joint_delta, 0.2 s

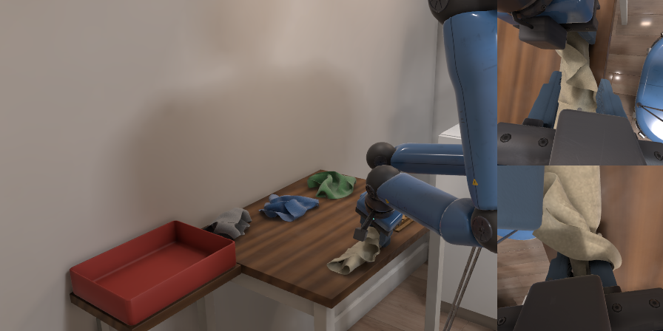R joints -28 -1 90 0 -89 -66, 388 -52 16, 0 0 -100, 100 8 0, 25. L joints -23 -25 115 20 -57 -78, 349 33 81, 38 -47 -80, -91 -2 -42, 45. Torso joints 738. Base. Camera -336 1121 702, 67 -66 -33, -71 -70 -5

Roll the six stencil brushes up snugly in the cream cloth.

R500500499500500500499 L535534502512405504509 B500500500
